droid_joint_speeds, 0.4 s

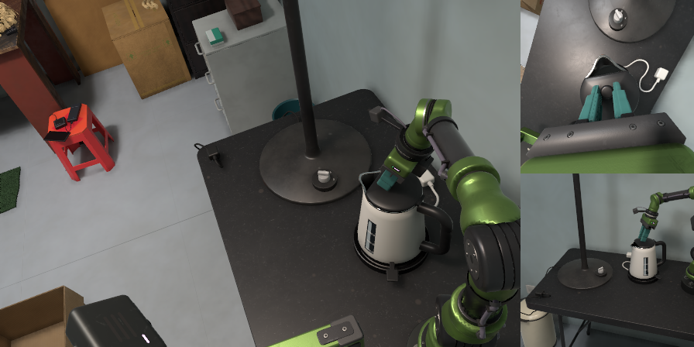R joints 27 -14 10 123 1 70 101, 309 -25 245, 28 19 -94, 56 -83 0, 23. Camera -231 280 1012, 66 -6 -75, -30 -94 -19

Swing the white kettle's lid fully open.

[0.02, -0.20, -0.22, -0.02, 0.04, 0.26, -0.31, 0.78]
